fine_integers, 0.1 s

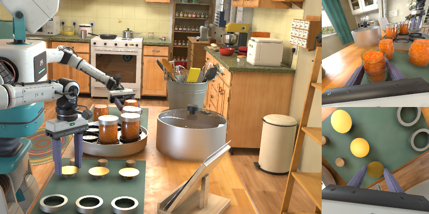R 302 -350 37, 0 0 -100, -71 -71 0, 64. L 507 284 46, 41 -84 -34, -90 -44 0, 71. Camera 496 -1515 561, 8 96 -26, 100 -7 5
30215,-34987,3734,-28996,12006,-15,6442,50712,28409,4632,18437,-11457,12880,7113

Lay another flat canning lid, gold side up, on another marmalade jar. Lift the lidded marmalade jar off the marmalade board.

30203,-34993,3756,-29000,12003,-17,5453,50710,28408,4682,18458,-11446,12889,6115
